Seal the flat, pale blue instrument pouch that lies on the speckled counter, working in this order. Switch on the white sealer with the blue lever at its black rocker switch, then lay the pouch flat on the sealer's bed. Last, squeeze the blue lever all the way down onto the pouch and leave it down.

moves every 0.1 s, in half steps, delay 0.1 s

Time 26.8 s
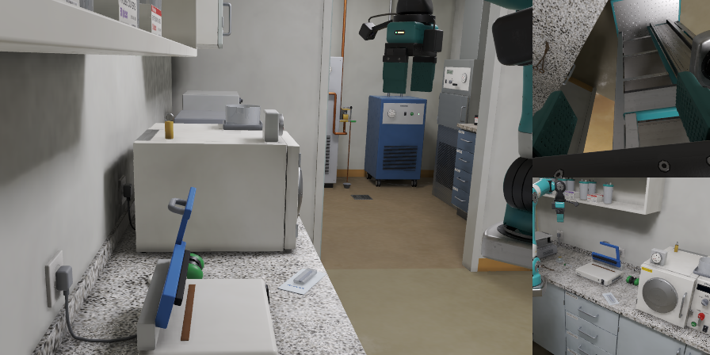C513 R562513486500600500564500577094e629472506

hold
R497504504502498500500
R484516511506496501500
R461536528514488500500
R435562548524480502500
R418586565528470503500
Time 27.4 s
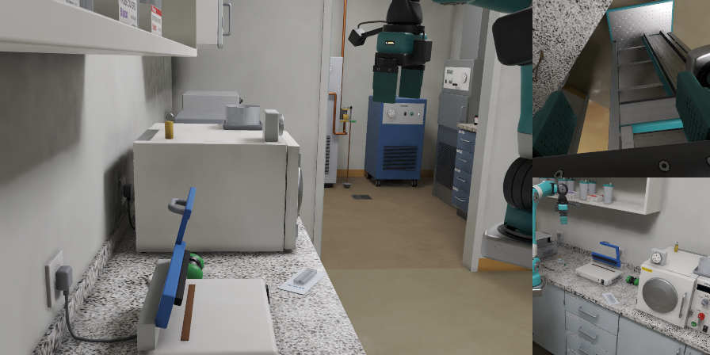C513 R557518490499600507559494580094e626473505

R406610577528462501500
R405630583524456500500
R411648580516450499500
R424666577506448499500
R447666560496452499500
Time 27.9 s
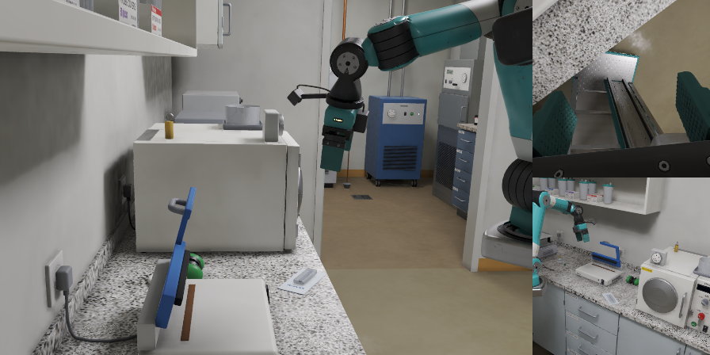C513 R533552511493596526525476594094e610477504

R470664546486458502500
R489646529477466502500
R502622514473476506500
R507598505475482506500
R511564498481490507500
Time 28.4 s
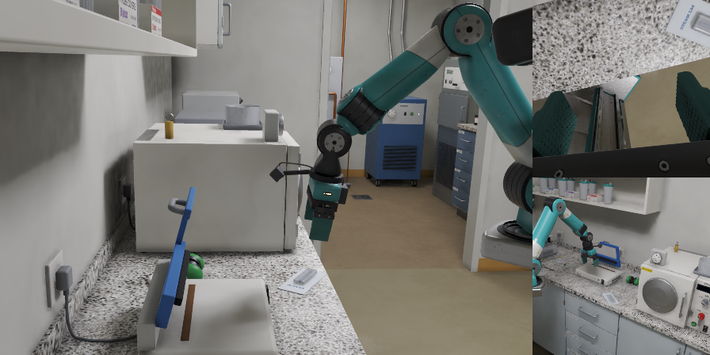C513 R528590520486599507495492600094e592485512

R507538497487494504500
R504514499494498501500
hold
hold
hold
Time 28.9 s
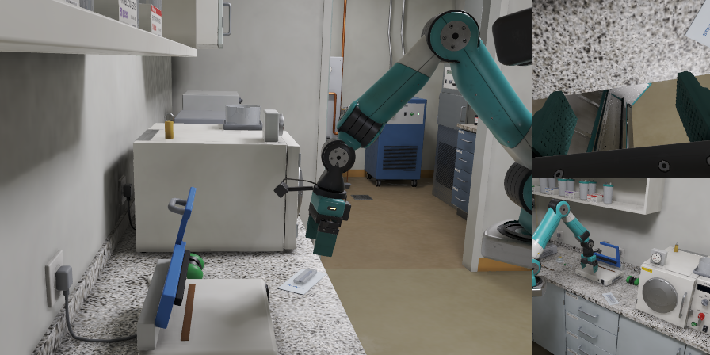C513 R529597519484599498491500600094e588488516

R493514505500500502460
R486536510499500504460
R477566516499500506460
R468586521499500506460
R463598524501500508460
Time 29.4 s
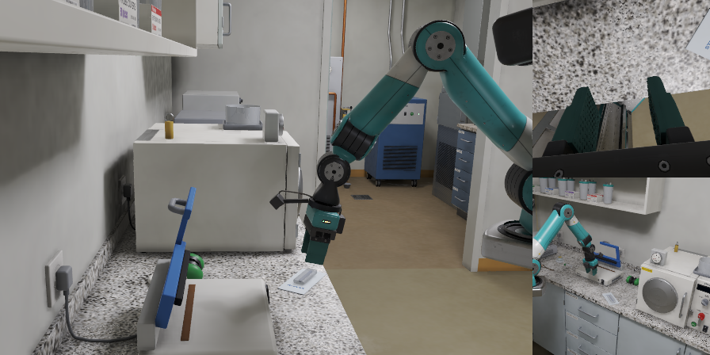C513 R526607522481598498491500600037e582492518

R463600524501500508474
R464594522499500508500
R461580518499500508500
R460552511
R459524503
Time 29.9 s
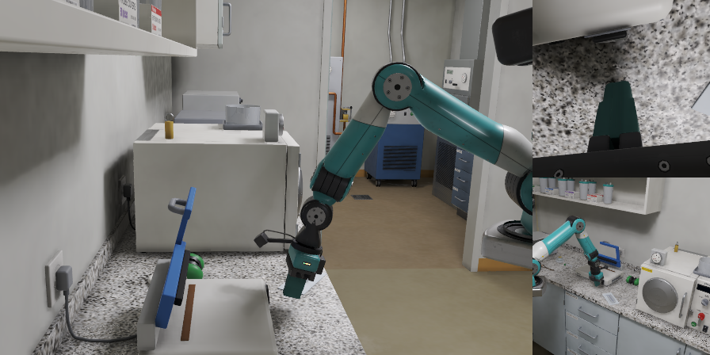C513 R516631527475597497491500600000e566512524

R468508499
R476502498
R482498497
R484498497
R490498498
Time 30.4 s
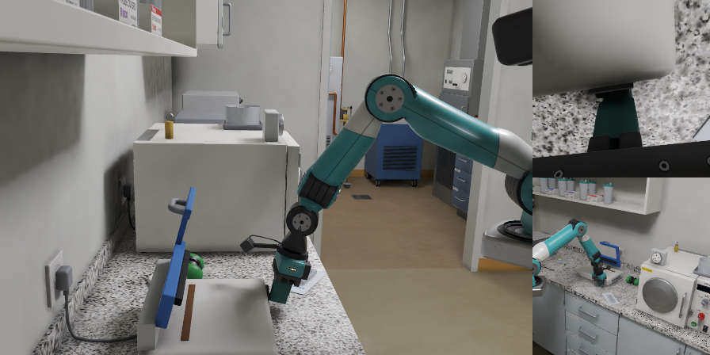C513 R508633527474597498491500600000e562518524

hold
hold
R506494501
R520488503500498500500
R535476508501494496500
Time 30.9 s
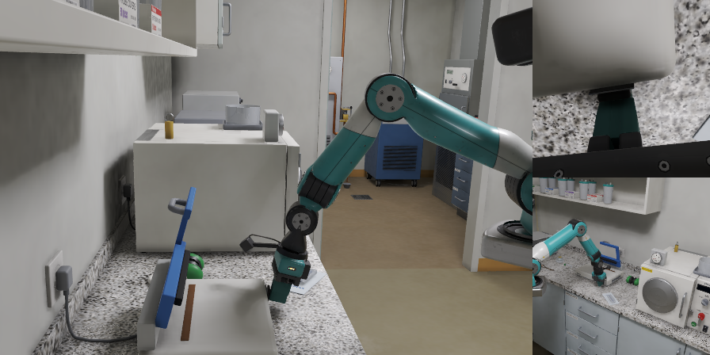C513 R509632527475597498491500600000e562518524

R539464511501486494530
R534448518501474492500
R524442528502462490540
R522450548504456490525
R523470567504452488500
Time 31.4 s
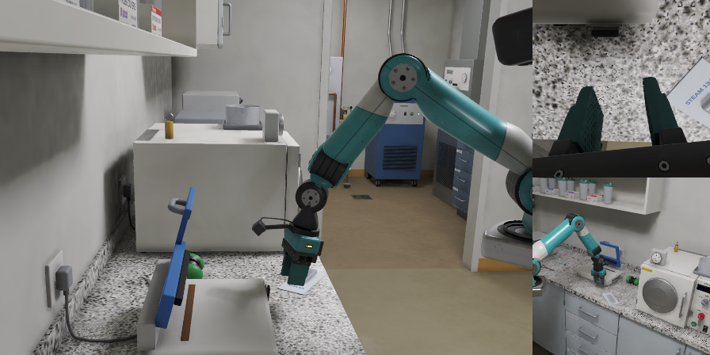C513 R517620532482598494469500595046e569508527

R528486586506450489500
R527498594506450489500
R530504600508450489500
R528506600508450491500
R527504594509452493500
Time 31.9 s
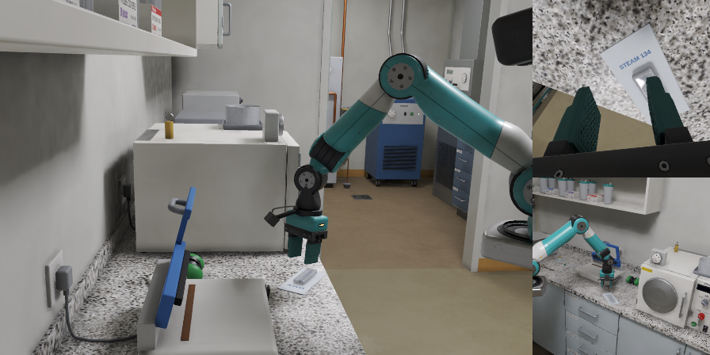C513 R525618556494600494430500572046e573507540

R526504589509454493500
R519504568509464495500
R511504544507478497500
R505500519504490499500
hold
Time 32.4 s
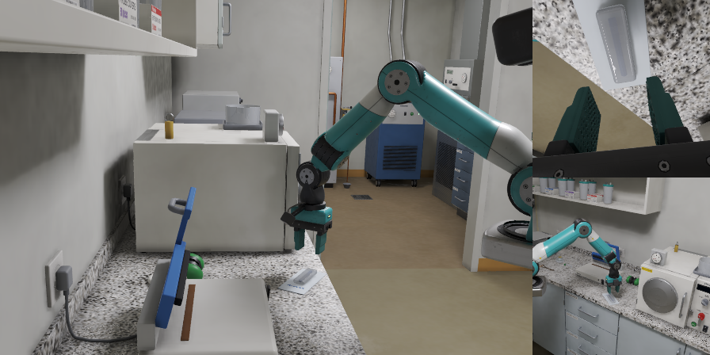C513 R530619574500600500412500547046e575511548

R500498500500500500500
R500500500
R500502500500500500497
R497512493
R492526487500500500497
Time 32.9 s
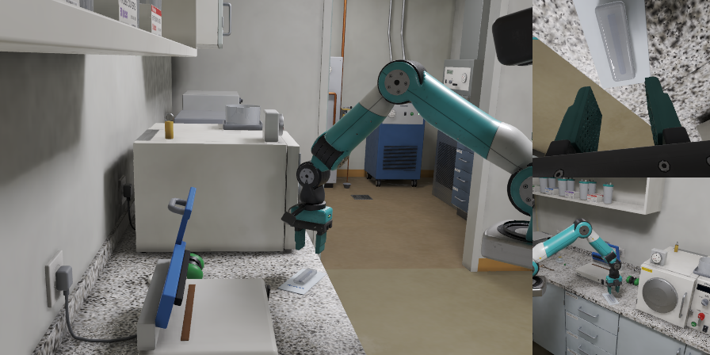C513 R530619574500600500411500546043e575511549

R488544476
R487556471500500500497
R491554480
R497548491
R498534498
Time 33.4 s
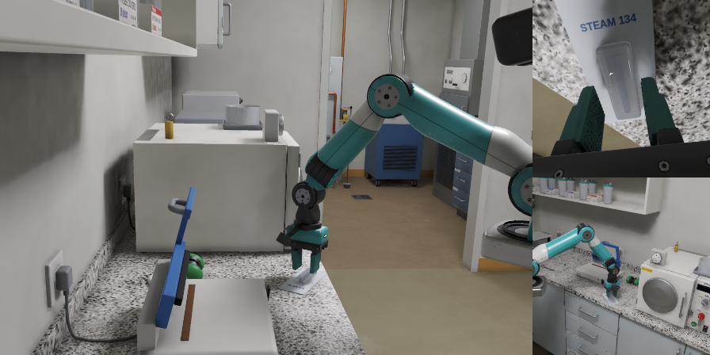C513 R527632569500600500411500546038e570518548

R498526500
R500512500
hold
hold
R500498500500500500497
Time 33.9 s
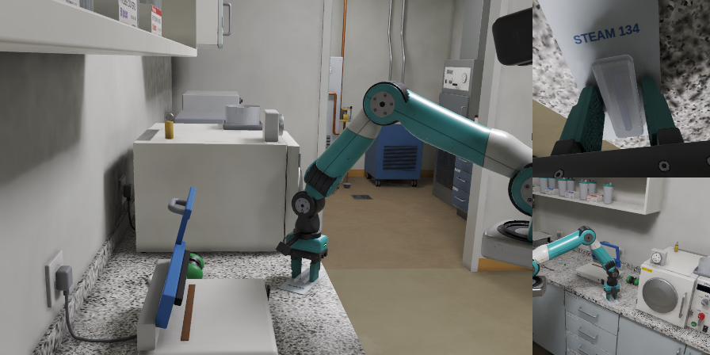C513 R527636569500600500411500546038e568523548

hold
R500500500500500500497
R500500500
R500500500500500500497
hold
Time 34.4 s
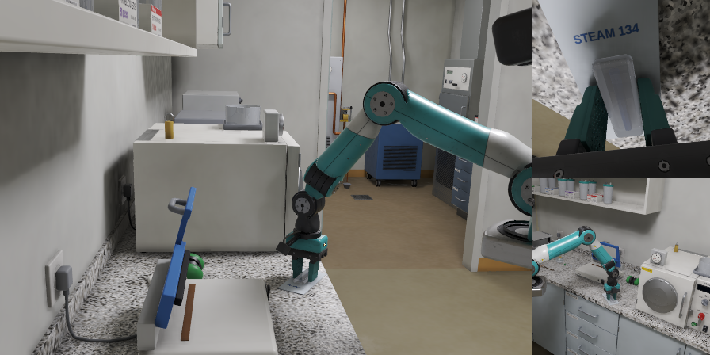C513 R527636569500600500411500546030e568522548

R500500500500500500497
hold
R500500500500500500497
hold
R500500500500500500497
hold
R500500500500500500497
R500496500
R500484500500500500497
R500466500
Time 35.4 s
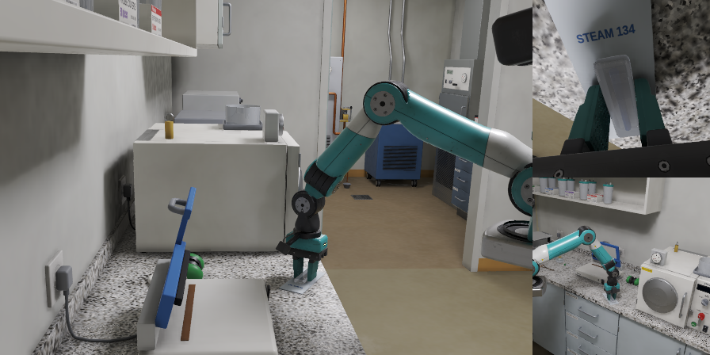C513 R527635569500600500411500546027e568522548

R500440498500500500497
R497418495500502500500
R491420480500508498497
R484438465500514498500
R473462441500522500500
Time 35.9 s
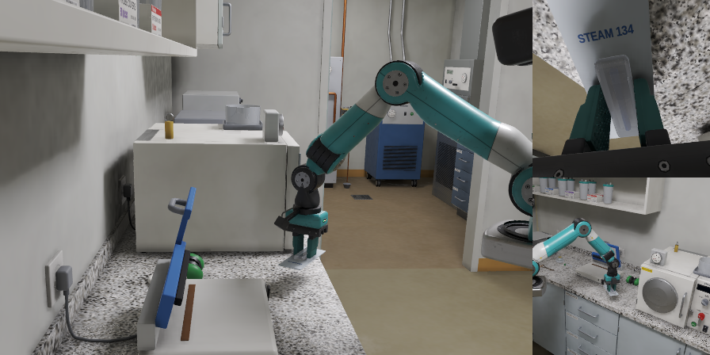C513 R526618566500600500413500550025e573511544

R465476421500530500497
R458488410498534500500
R457492408498534500500
R457494406500536500497
R457494404500536500500
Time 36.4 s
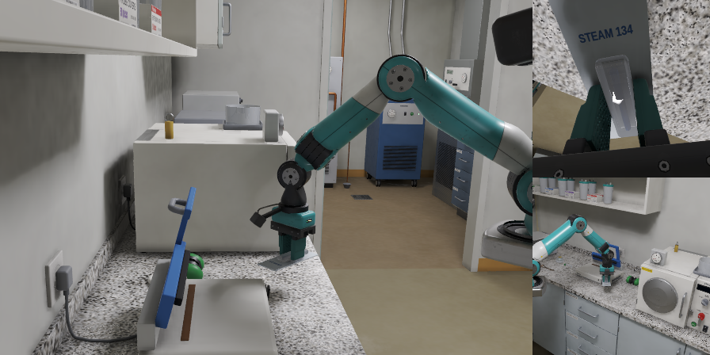C513 R516613545500600500430500572025e570508532

R457494404500536500500
R459496408500536500500
R457496406500536500497
R457494408500536500500
R455496405500536500500
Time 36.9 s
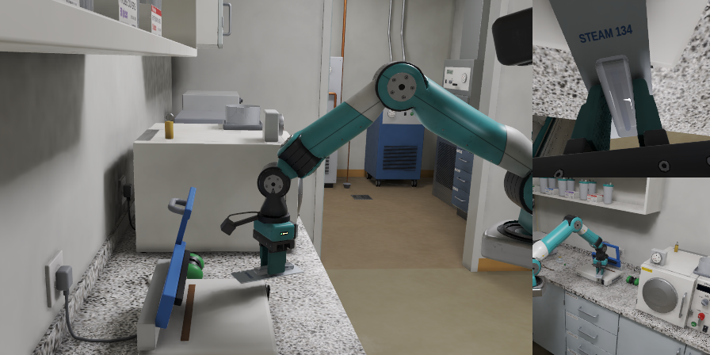C513 R505612519501600500458500591024e565512517

R450502409500536502500
R443514415498534502500
R441522431498530500500
R453522454500522500500
R468514470500514502500
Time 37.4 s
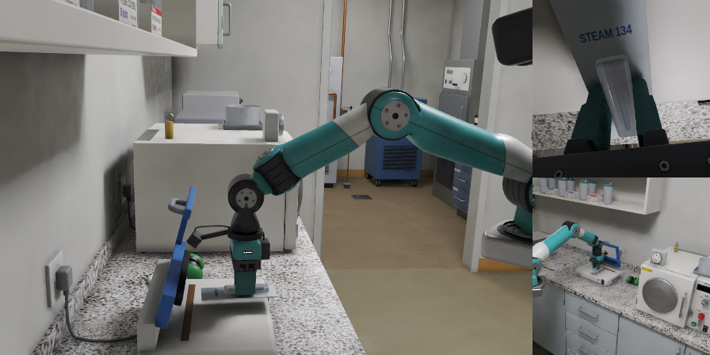C513 R490615498501600500487500599024e558524505

R484508487500506502497
R494504497
hold
hold
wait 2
R490506500
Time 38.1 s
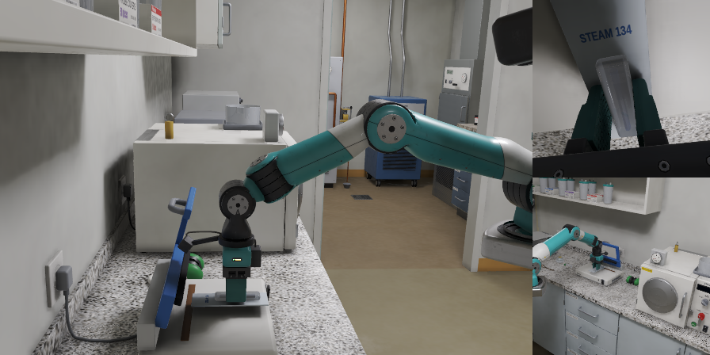C513 R488616495500600500491500600024e556530503

R480512499
R478516498
R484514497
R490514498
R494512499
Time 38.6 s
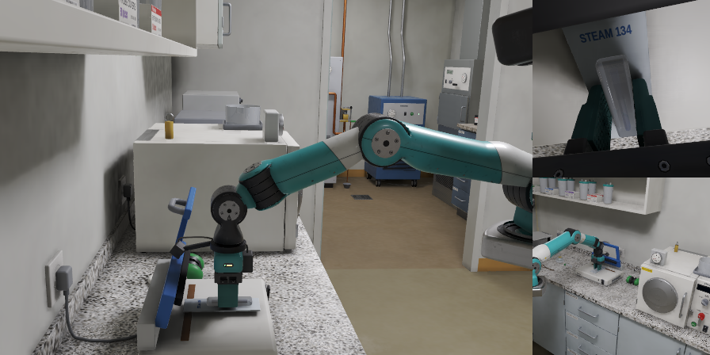C513 R483619495500600500491500600024e554537503

hold
R500502500500500500529
hold
hold
hold
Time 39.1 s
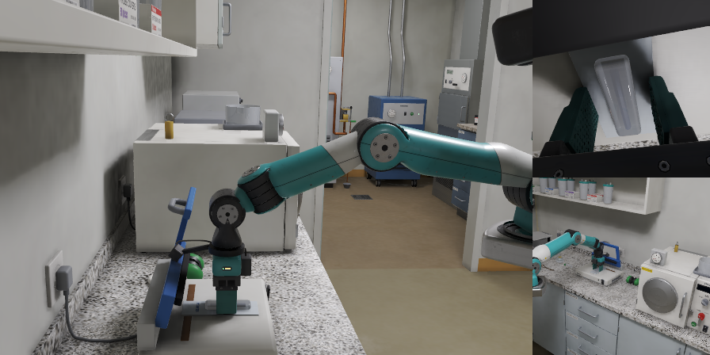C513 R483621495500600500491500600053e554539503

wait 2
R500482500
R500462500500500502460
R498438500498500510460
R496426501499500518460
R496416501497500528500
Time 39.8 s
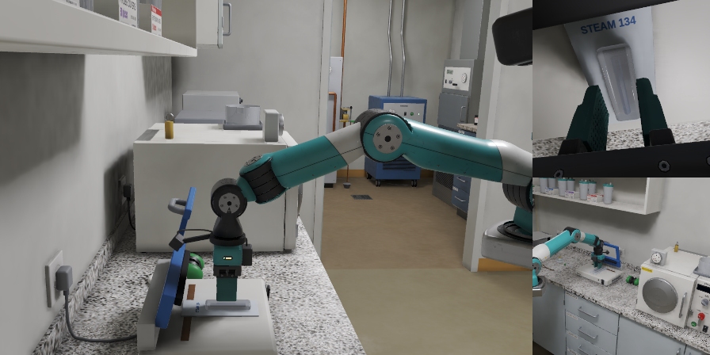C513 R483614495497600500491500600019e556532503

R494420499496500534500
R494420499496500538500
R492418499498500538500
R488414498498500538500
R480410497496500538500
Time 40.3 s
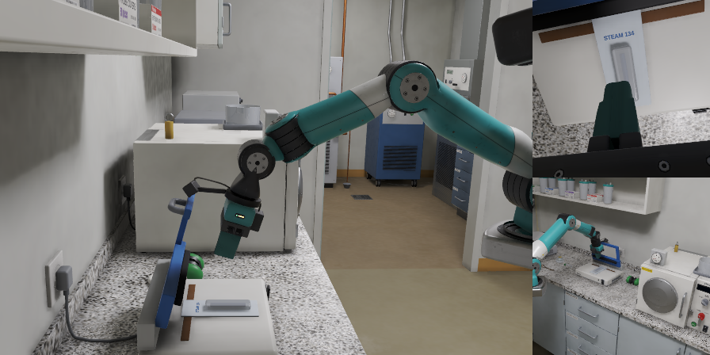C513 R481592495467594497491500600000e567509504

R466406496496500538500
R452400496496500536500
R436404493497500528500
R424420493499500520500
R416446492500500514500
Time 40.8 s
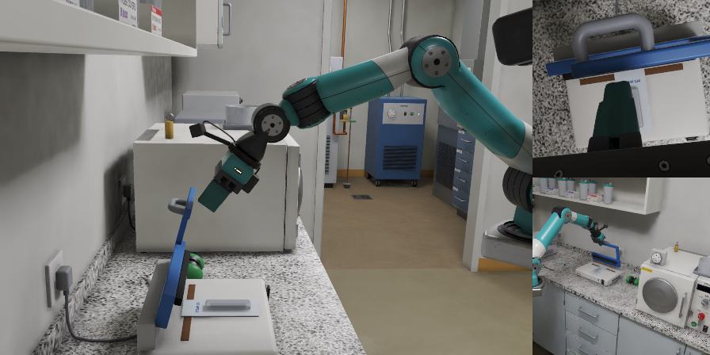C513 R471567494439579494491500600000e574500505

R420476493499500508500
R428506494499500504500
R442524496
R458532497
R474528498
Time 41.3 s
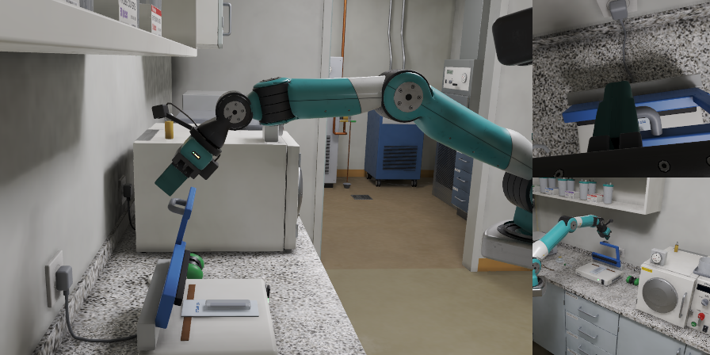C513 R451562492434575494491500600000e562518504

R486516498
R494506499
hold
hold
R508504499
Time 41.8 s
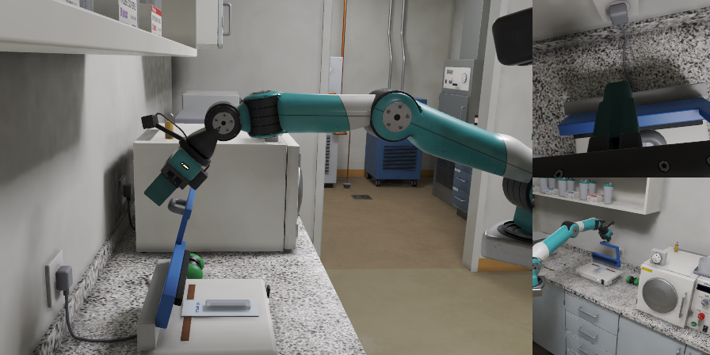C513 R448566492434575494491500600000e558525503

R518508501500500502500
R530508503
R540510505
R560518506500500502500
R580528507
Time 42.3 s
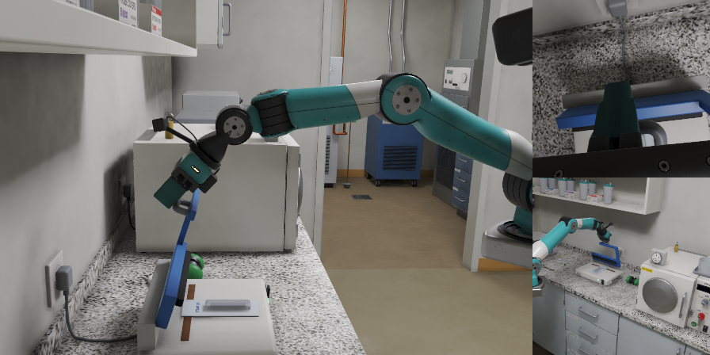C513 R453567492433574494491500600000e563515504

R590538507500500502500
R584548506499500504500
R580558505
R574568506500500502500
R564576507502500502500
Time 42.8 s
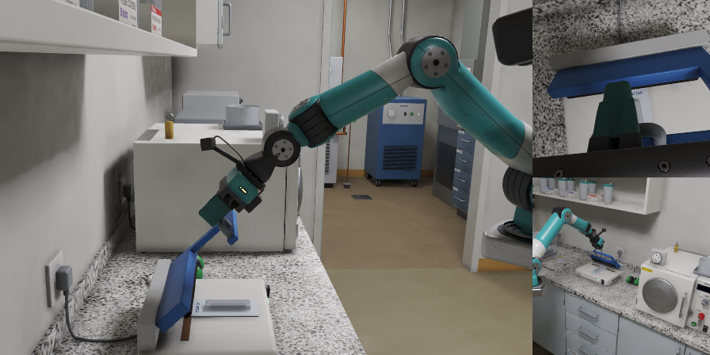C513 R475578494430571493491500600000e575500505

R556582505502500502500
R540574503500500502500
R528562503
R518546501
R512534502
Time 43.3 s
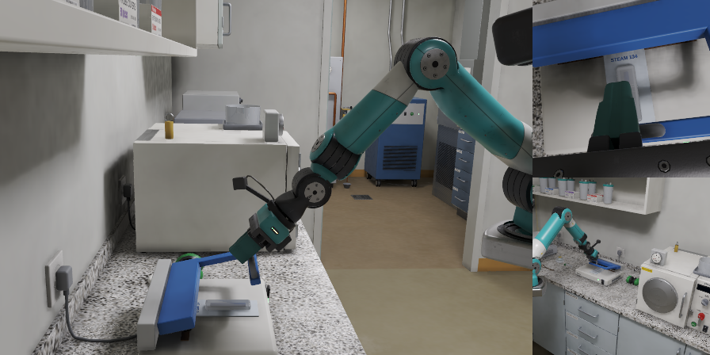C513 R488596495429570493491500600000e573501504

R506522501
R504516501
R502510500500500502500
R502508500
R500506500
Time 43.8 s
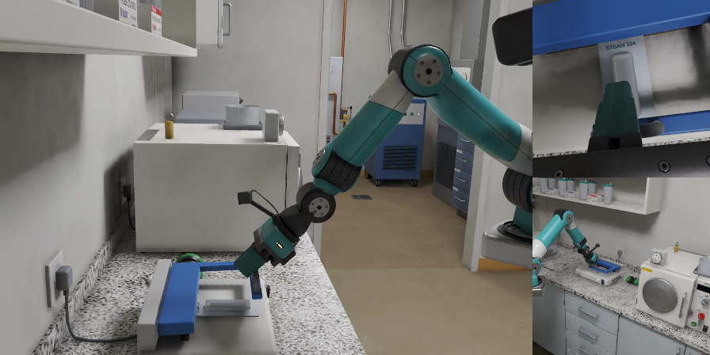C513 R490602495428569493491500600000e571504504

R500504500
R500504500
hold
R500504500
R502506500
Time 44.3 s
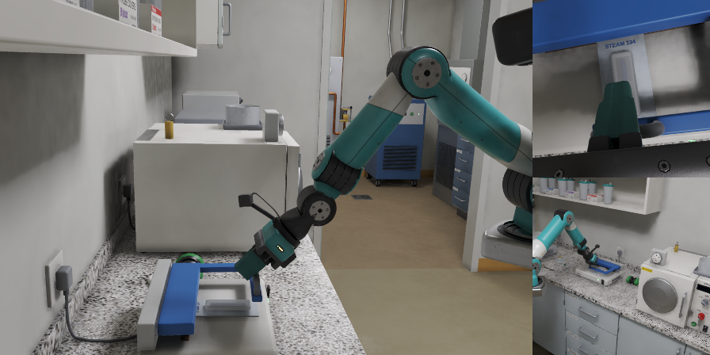C513 R490603496428569493491500600000e570505504

R502508500
R502508500
R502510500
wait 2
R504496501501500494500
R508482499502500488500
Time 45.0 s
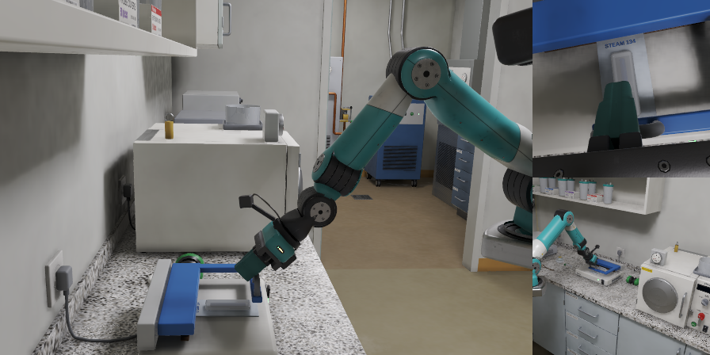C513 R490604496428569493491500600000e570505504

R520456501503500480500
R530436503503500472540
R548430504503500468540
R562434506504500464540
R568436505502500464540
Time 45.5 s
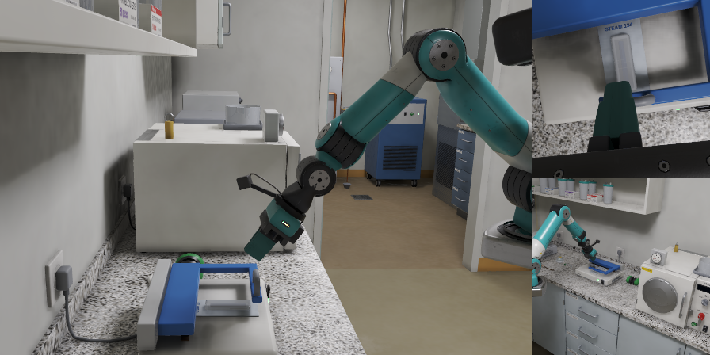C513 R497592496443582495491500600000e579495505

R564442507501500468540
R548458504502500476540
R532472503503500484540
R514486500501500492540
R506496501501500496540
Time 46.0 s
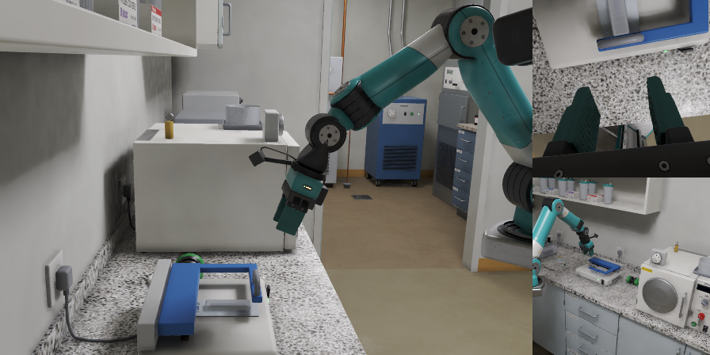C513 R511579497464593497491500600055e591486506

R500500500
hold
hold
hold
hold
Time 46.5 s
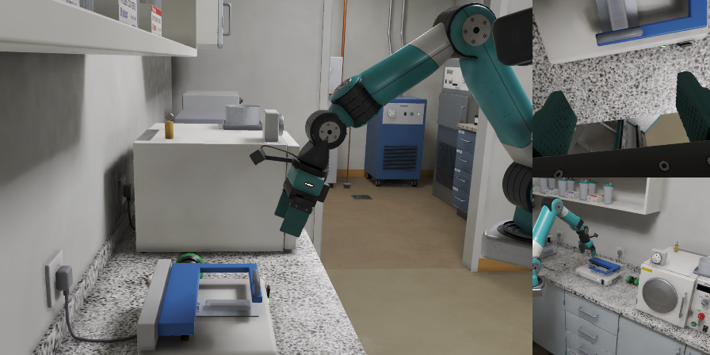C513 R511579497466594497491500600094e591486506

hold
hold
hold
hold
hold
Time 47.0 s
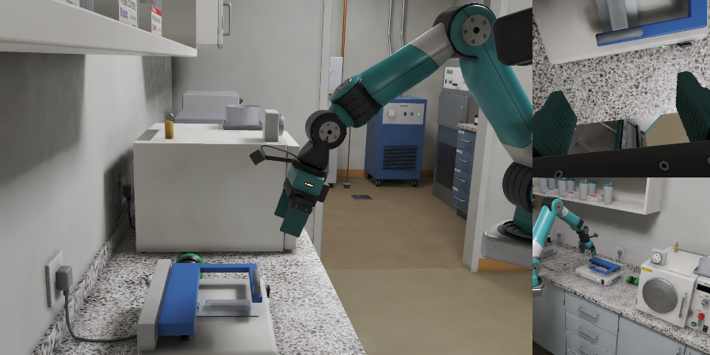C513 R511579497466594497491500600094e591486506

done
